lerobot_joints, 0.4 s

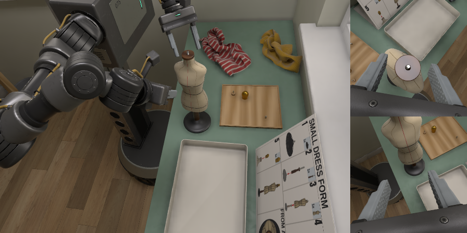R joints 127 79 -99 124 -68 44 -110, 385 -327 1204, 5 66 -75, 100 -9 -1, 59. L joints 127 -4 -92 120 -59 -8 -10, 396 -137 1197, 38 -47 -80, -78 -63 -1, 64. Torso joints 789. Camera 657 -747 1745, -31 51 -80, 93 33 -14
{"right_j1.pos": 126.9, "right_j2.pos": 78.9, "right_j3.pos": -99.3, "right_j4.pos": 124.2, "right_j5.pos": -67.7, "right_j6.pos": 44.2, "right_j7.pos": -109.9, "right_grip.pos": 54, "left_j1.pos": 127.0, "left_j2.pos": -4.2, "left_j3.pos": -92.1, "left_j4.pos": 119.8, "left_j5.pos": -59.0, "left_j6.pos": -7.8, "left_j7.pos": -10.2, "left_grip.pos": 58, "t1.pos": 789.1}

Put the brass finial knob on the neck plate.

{"right_j1.pos": 126.8, "right_j2.pos": 78.8, "right_j3.pos": -99.4, "right_j4.pos": 124.0, "right_j5.pos": -67.7, "right_j6.pos": 44.2, "right_j7.pos": -110.1, "right_grip.pos": 54, "left_j1.pos": 129.9, "left_j2.pos": 1.0, "left_j3.pos": -89.1, "left_j4.pos": 124.3, "left_j5.pos": -60.6, "left_j6.pos": -4.1, "left_j7.pos": -8.0, "left_grip.pos": 58, "t1.pos": 789.0}
